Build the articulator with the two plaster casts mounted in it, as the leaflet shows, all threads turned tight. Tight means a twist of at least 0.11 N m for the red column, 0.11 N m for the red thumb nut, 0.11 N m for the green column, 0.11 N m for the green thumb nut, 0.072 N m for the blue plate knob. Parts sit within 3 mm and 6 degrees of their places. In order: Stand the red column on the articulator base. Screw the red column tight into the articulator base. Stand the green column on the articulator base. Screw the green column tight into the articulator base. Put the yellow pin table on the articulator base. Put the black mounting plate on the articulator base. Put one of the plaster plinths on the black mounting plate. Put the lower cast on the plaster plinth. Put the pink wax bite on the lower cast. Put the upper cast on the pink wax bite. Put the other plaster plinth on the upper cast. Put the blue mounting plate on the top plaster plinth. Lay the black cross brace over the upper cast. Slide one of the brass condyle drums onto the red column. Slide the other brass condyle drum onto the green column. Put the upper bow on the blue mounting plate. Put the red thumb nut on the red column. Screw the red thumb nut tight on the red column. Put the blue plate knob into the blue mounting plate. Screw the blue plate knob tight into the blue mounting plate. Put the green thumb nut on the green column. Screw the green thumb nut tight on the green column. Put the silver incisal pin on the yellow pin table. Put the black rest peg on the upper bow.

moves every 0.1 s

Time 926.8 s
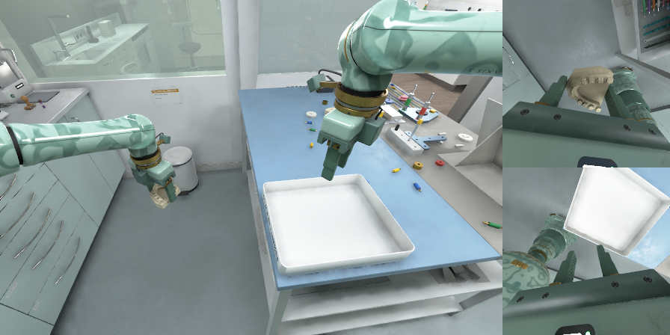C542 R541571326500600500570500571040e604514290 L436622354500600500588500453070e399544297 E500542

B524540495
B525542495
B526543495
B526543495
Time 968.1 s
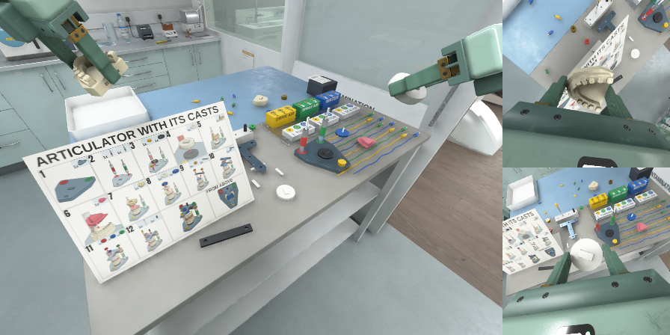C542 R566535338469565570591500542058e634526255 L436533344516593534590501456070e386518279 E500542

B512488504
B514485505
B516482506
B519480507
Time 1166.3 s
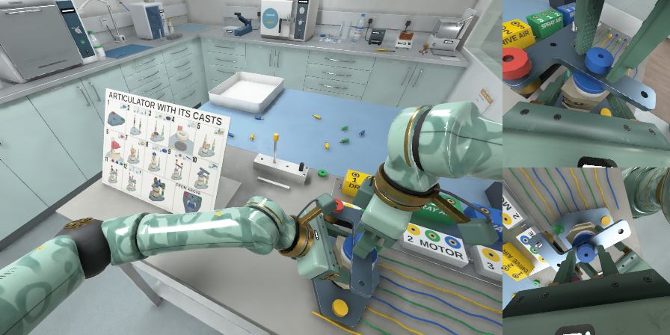C542 R552590299500600500441500419041e621544279 L551604298586551499498500400077e433585294 E500542

R500500499500474500500
hold
hold
hold
R499499500500500500485
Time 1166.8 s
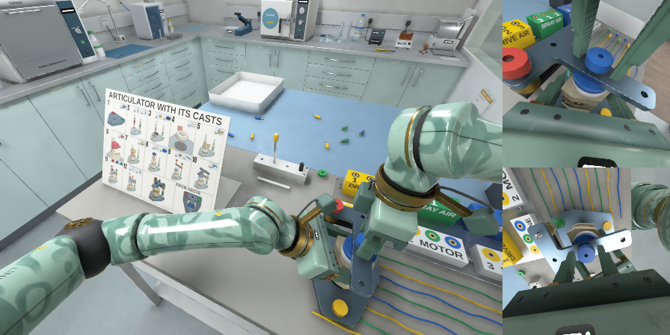C542 R552590299500600500454500411041e621545279 L551604298586551499498500400077e433585294 E500542

hold
hold
hold
R500500499500504500500
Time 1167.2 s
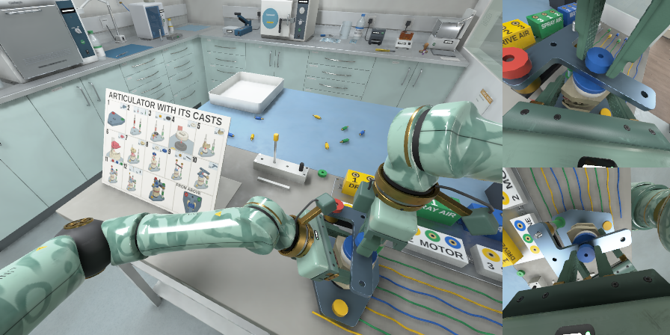C542 R552590299500600500454500411030e620545279 L551604298586551499498500400077e433585294 E500542

R500500499500523500493
R500500499500544500504
R500500499500553500500
R500499500500554499500
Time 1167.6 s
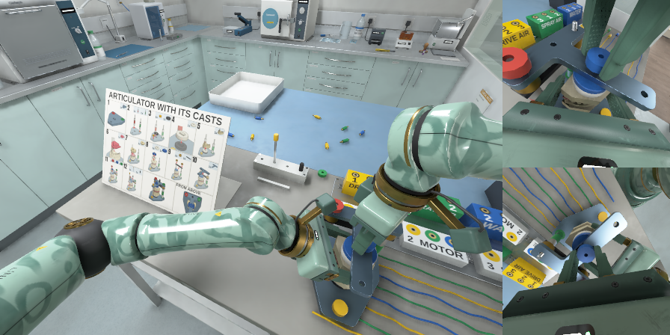C542 R552590299499600500414499449030e621542279 L551604298586551499498501400077e433585294 E500542

R500500500500554499500
R500500500500554500500
R500500499500555500500
R500500499500554499500
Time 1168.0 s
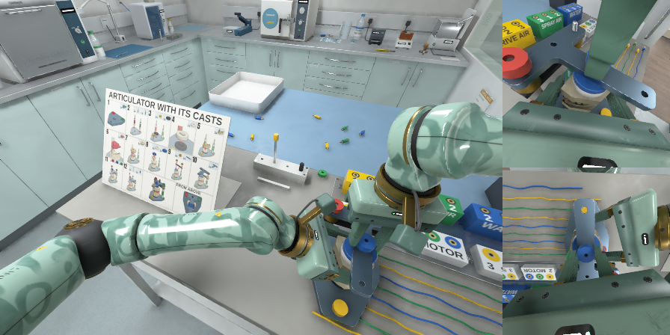C542 R552590299499600500405499530030e622536278 L551604298586551499498501400077e433585294 E500542

R500500499499553499500
R499500500499554499500
R500500500500555499500
R500500500500554499500
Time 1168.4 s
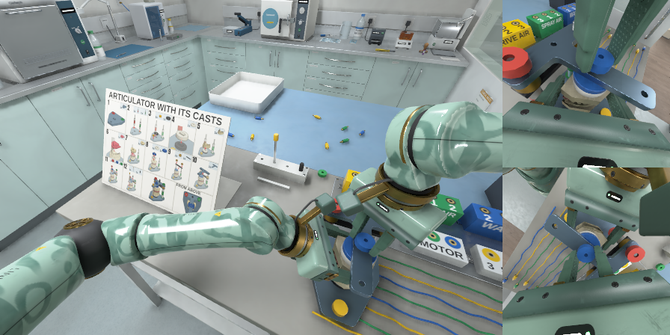C542 R552590299500600500457500590030e621531278 L551604298586551499498500400077e433585294 E500542

R500500499500554499500
R499500499500554499500
R499500500500554500500
R499500500500554500500
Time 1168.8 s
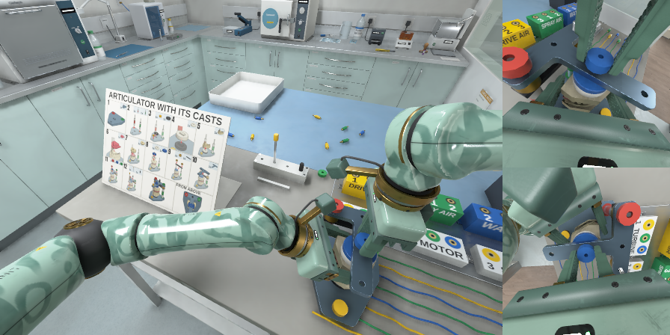C542 R552590298499600499538501593030e620525277 L551604298586551499498500400077e433585294 E500542

R500500500500554499500e497484498
R500500500500554499500
R500500500500554499500
R500500500500554499500
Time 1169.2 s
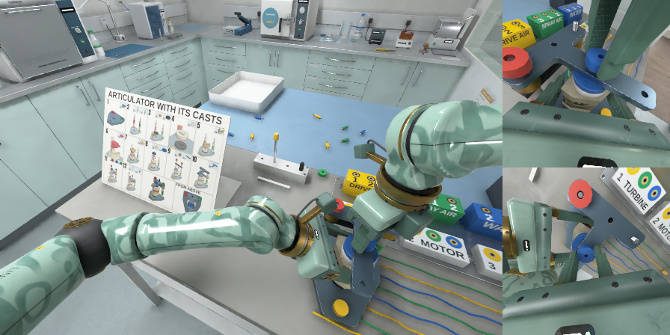C542 R552589298500600499594501534030e619518276 L551604298586551499498500400077e433584294 E500542

R500500500500555499500
R500500500501555499500
R500499500501555499504
R500499499500554499500
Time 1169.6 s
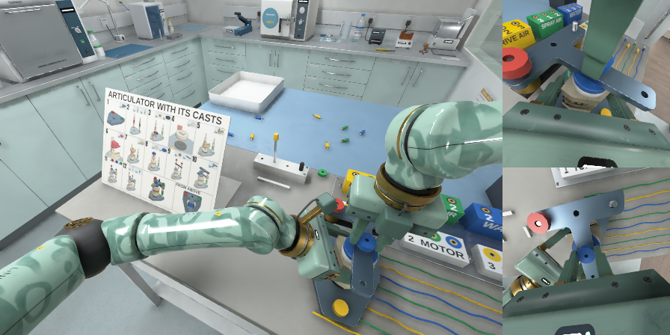C542 R552589298500600500588500453029e617512275 L552604298586551499498500400077e433584294 E500542

R500500499500554499500
R500500500500551499500
R500500500500531500500
R500500500501510500500
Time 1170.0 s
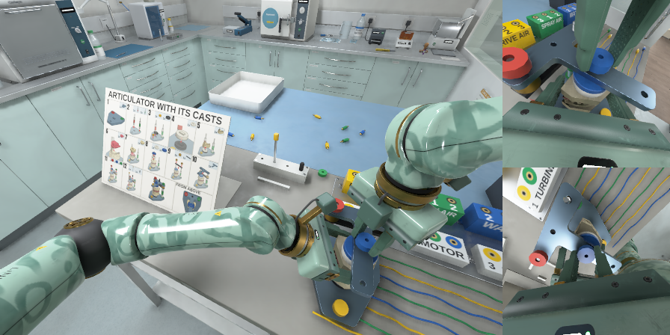C542 R552589298499600499540499408029e614506274 L552604298586551499498500400077e433584294 E500542

hold
hold
R500500500500500500512
hold
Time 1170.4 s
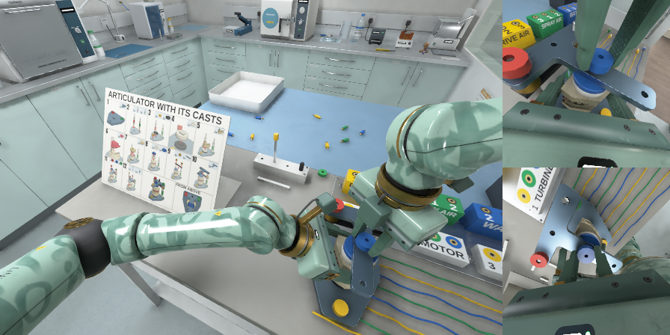C542 R552589298499600500538500408033e614506274 L552604298586551499498500400077e433584294 E500542

hold
R499499499
R499499499500496500500
R499499499500475500500
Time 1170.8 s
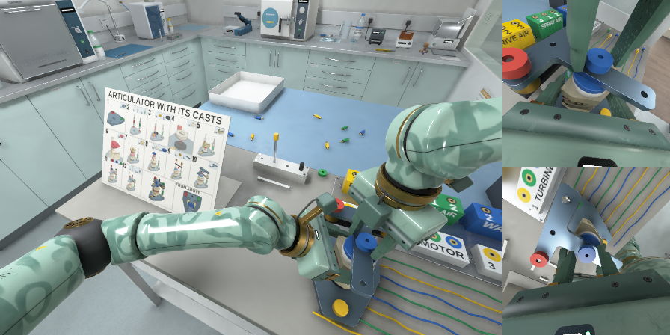C542 R552589298499600500540500409041e614506274 L552604298586551499498500400077e433584294 E500542

R499500499500453500500
R500500499500444500500
R500500499500443501500
R499500499500443501500
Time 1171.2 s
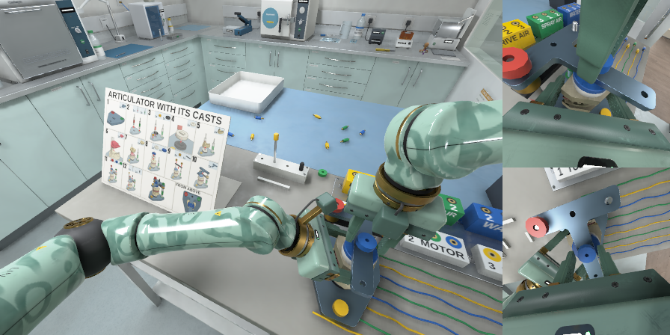C542 R552589298500600499593500464041e617513276 L551604298586551499498500400077e433584294 E500542

R500499500500442501500
R500499500500443501500
R500500499501442501500
R500500499501442501500
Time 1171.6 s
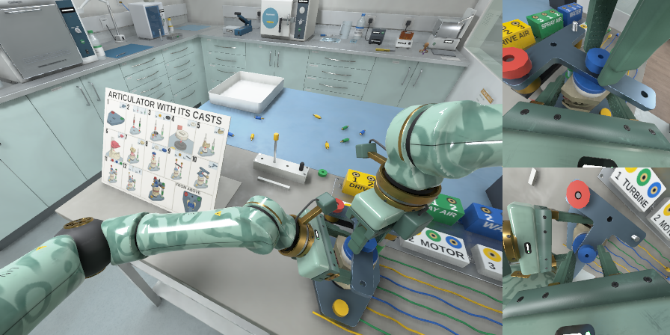C542 R552589298499600500586501550041e619520276 L551604298586551499498500400077e433584294 E500542

R499500500500443500500
R499500500500443500500
R499500499500442501500
R500500499500442501500
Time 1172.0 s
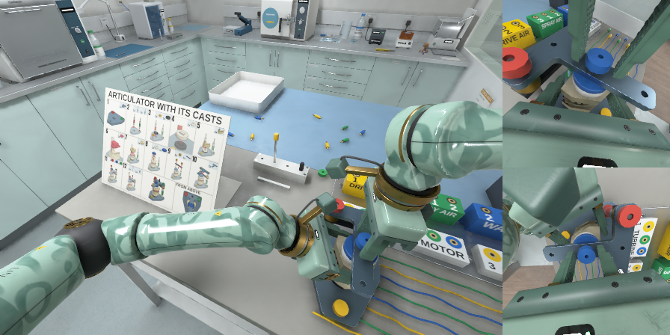C542 R551589298499600499516501599041e620526277 L552604298586551499498500400077e433584294 E500542

R500499499501443501500
R500499500501443501500
R500500500500443500500
R500500500500442500500
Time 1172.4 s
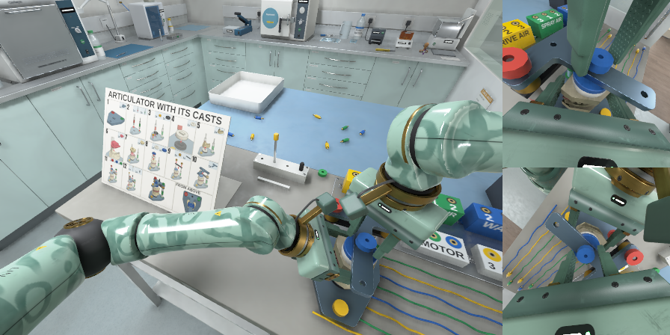C542 R552589298499600499434500575041e621532278 L551604298586551499498500400077e433584294 E500542

R500500499501442501500
R500500499501443501500
R500499499500442500500
R499499500500442500500
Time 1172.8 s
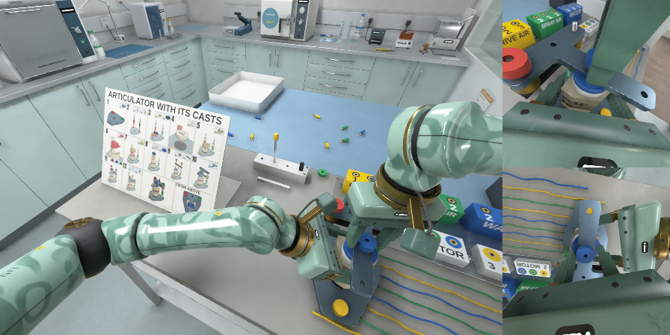C542 R552589298500600500400500496041e621538279 L551604298586551499498500400077e433584294 E500542

R499500500500442501500
R500500499500442501500
R500500499501446501500
R500500499500467501500
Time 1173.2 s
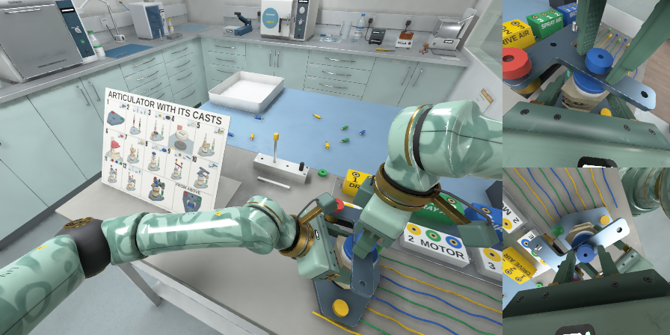C542 R552589298499600500438499421041e621544279 L551604298586551499498500400077e433584294 E500542

R500500500500489500500
hold
hold
R499499499500500500484
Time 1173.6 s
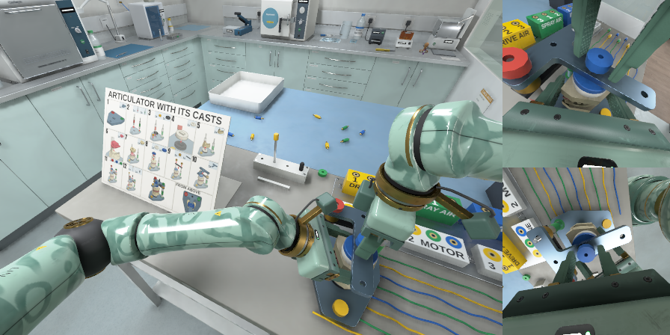C542 R552589298499600500446500416041e621544279 L551604298586551499498500400077e433584294 E500542

hold
hold
R500500499
R500500499500505500500
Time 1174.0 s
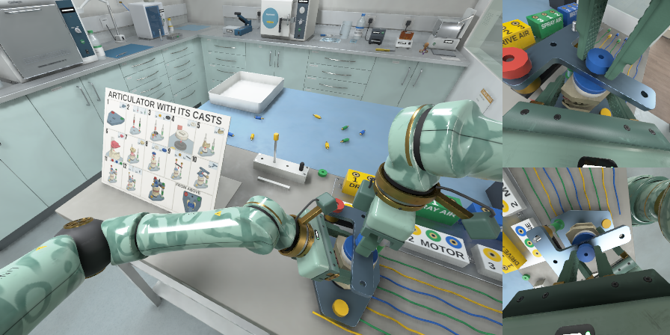C542 R551589298499600500447499415030e621544279 L551604298586551499498500400077e433584294 E500542

R500500499500525500493
R500500500500546499504
R500500500500556499500
R500500499500558499500
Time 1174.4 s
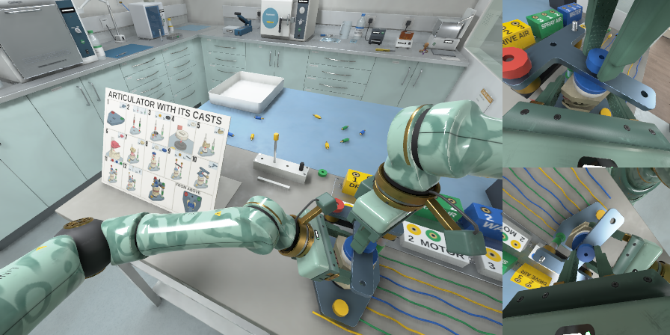C542 R552589298500600500408500460030e621540279 L551604298586551499498501400077e433584294 E500542

R500500499500558500500
R500500499500558500500
R499500499499557499500
R499500499499557499500
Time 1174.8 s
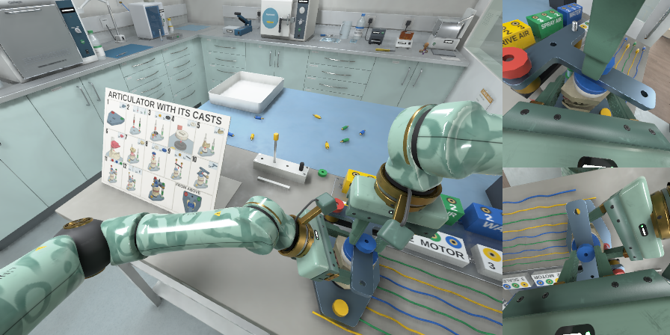C542 R552589298500600500411500545030e621534278 L551604298586551499498501400077e433584294 E500542

R499500500500558499500
R499500499500559499500
R499500500500558500500
R499500500500558500500
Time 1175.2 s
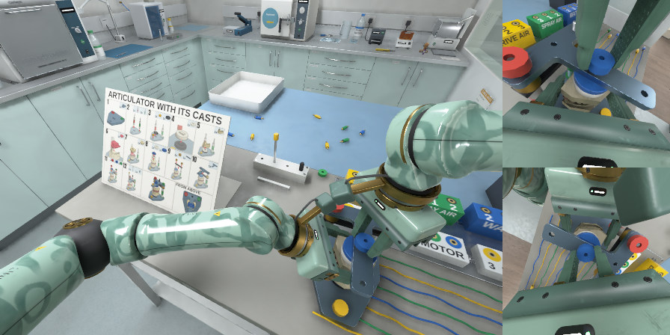C542 R552589298500600499479500598030e621529278 L551604298586550499498500400077e433584294 E500542

R499500500500558499500
R499500500500557499500
R499500500500557499500
R500500500500557499500
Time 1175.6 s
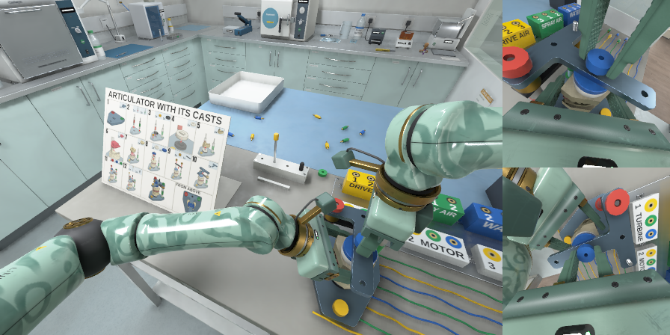C542 R552589298500600499563501578030e620523277 L551604298586551499498500400077e433584294 E500542

R500500500500557499500
R500500500501558499500
R500500500501559499500
R500500500500558500500
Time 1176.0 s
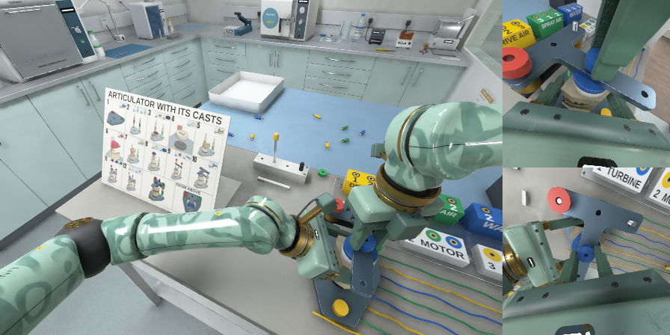C542 R552589298500600500600500500030e618516276 L551604298586551499498500400077e433584294 E500542

R500500500500558500500
R500500500500557499500
R500500500500558499500
R500500499500554499500
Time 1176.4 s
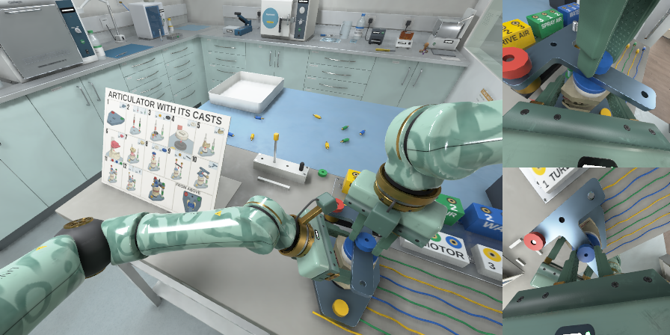C542 R552589298499600500564500423030e616510275 L552604298586551499498500400077e433584294 E500542

R500500499500534499500
R500500500500511500500
R500500500
hold
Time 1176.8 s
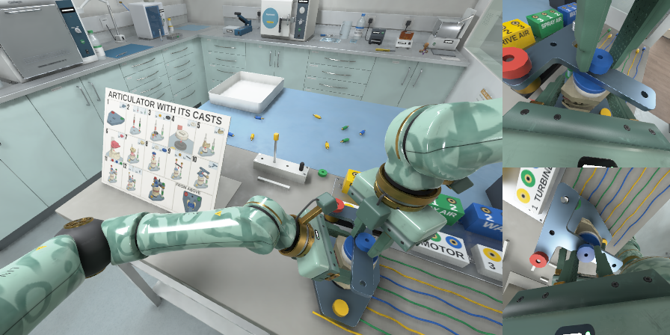C542 R552589298499600500538500407030e614507275 L551604298586551499498500400077e433584294 E500542

hold
R499500499
hold
R499500499
R499500499500500500511
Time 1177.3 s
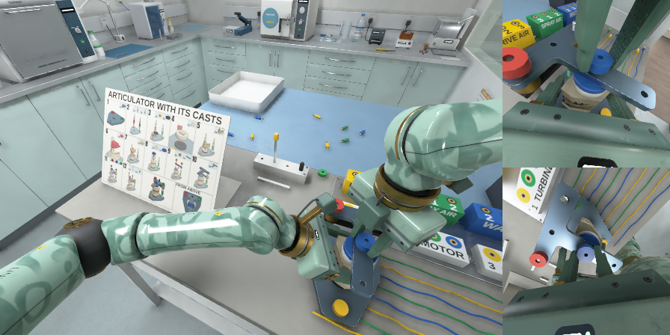C542 R551589298500600500538500408030e614507275 L551604298586551498498500400077e433584294 E500542

hold
hold
hold
R500499500500496500500
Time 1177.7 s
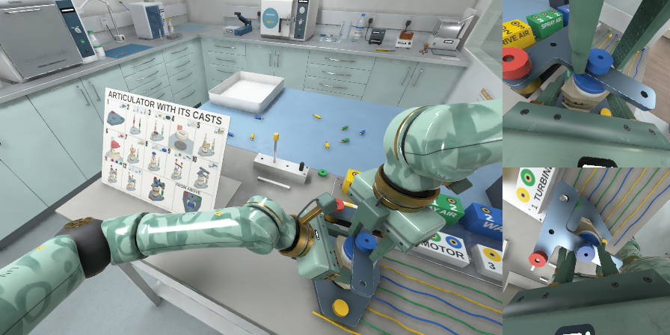C542 R551589298500600500538500408041e614507275 L551604298586551499498500400077e433584294 E500542

R500499500500475500500
R500500500500453501500
R500500499500445501500
R500500499500443501500
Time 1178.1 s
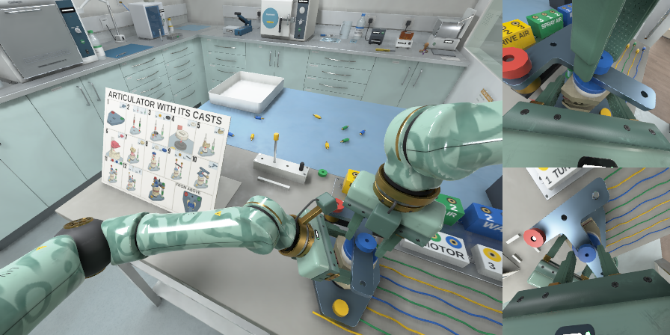C542 R551589298499600500583500444041e616512275 L551604298586551499498500400077e433584294 E500542

R500500499500442500500
R500499500500442500500
R500499500500441501500
R500500500500442501500
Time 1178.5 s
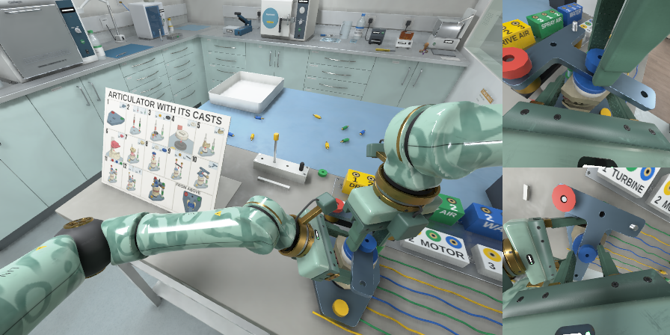C542 R551589298499600499596501530041e619519276 L552604298586551499498500400077e433584294 E500542

R500500499500442501500
R499500499500442501500
R499500500501443501500
R500500500501442500500
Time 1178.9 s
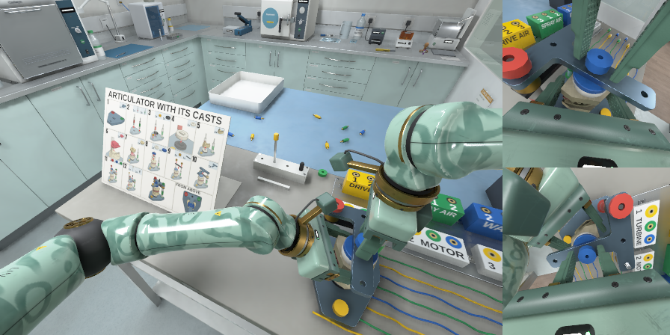C542 R551589298499600499538501593041e620525277 L551604298586551499498500400077e433584294 E500542

R500499499501442500500
R500499499500442501500
R500500499500442501500
R500500500500442501500
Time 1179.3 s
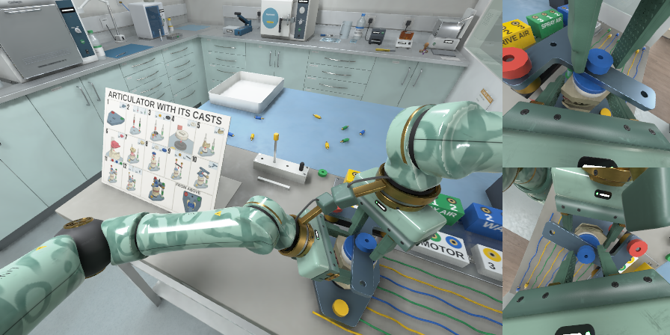C542 R551589298499600499452500588041e621531278 L551604298586551499498500400077e433584294 E500542

R499500500501442500500e500509502
R499500499501442500500
R500499499500442501500
R500499499500443501500
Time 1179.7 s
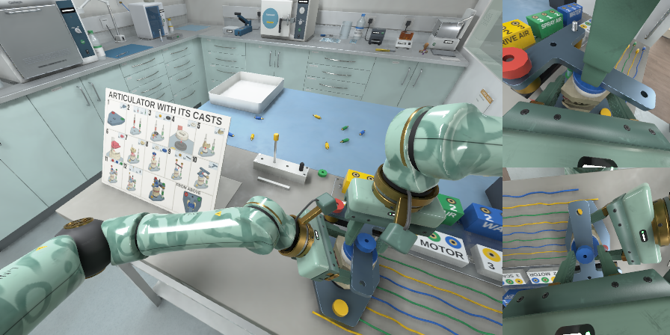C542 R551590298500600499402500518041e621536279 L552604298586551499498500400077e433584294 E500542

R500500500500442501500
R499500500500442501500
R499500499501443501500
R500500499501447501500
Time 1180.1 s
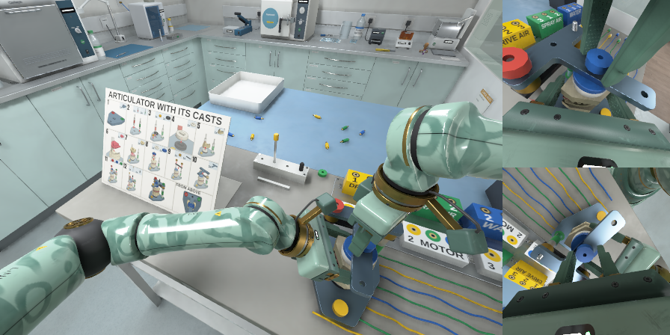C542 R551590298499600500424499435041e621542279 L551604298586551499498500400077e433584294 E500542

R500500500500467500500
R500499500500489500500
hold
hold
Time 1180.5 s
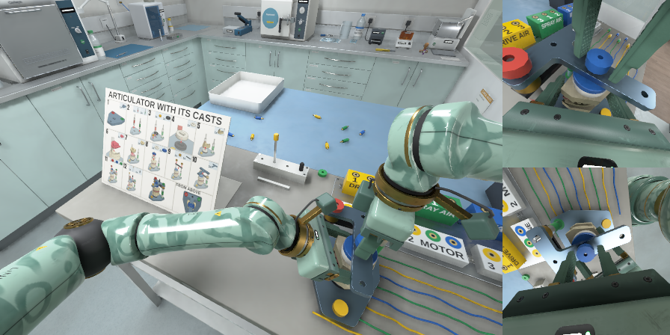C542 R551589298499600500447499415041e621544279 L551604298586551499498500400077e433584294 E500542

R500500499500501500485
hold
hold
hold
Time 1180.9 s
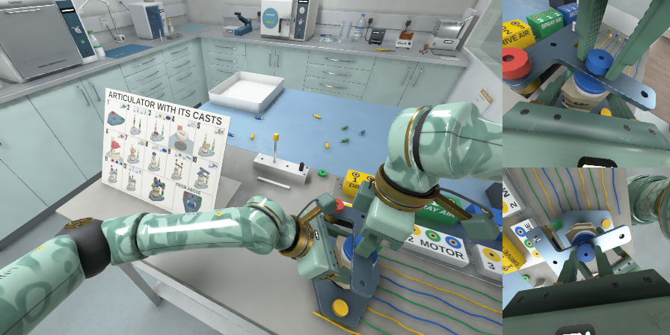C542 R551590298499600500446499416031e621544279 L551604298586551499498500400077e433584294 E500542

R500500499500504500492
R500500499500524499500
R500500500500546499500
R499500500500556499500
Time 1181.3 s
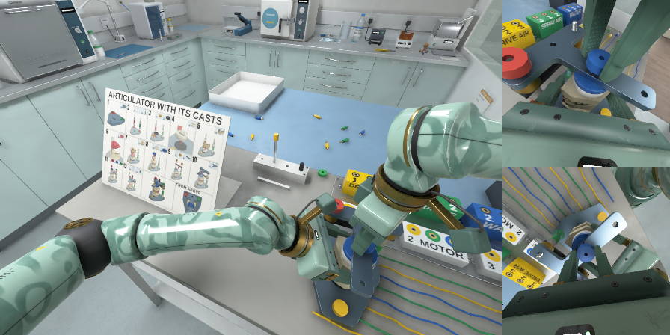C542 R551590298499600500414499450031e621542279 L551604298586551499498501400077e433585294 E500542

R500500500500558499500
R500500499500558499500
R500500499500558500500
R499500499500557500500
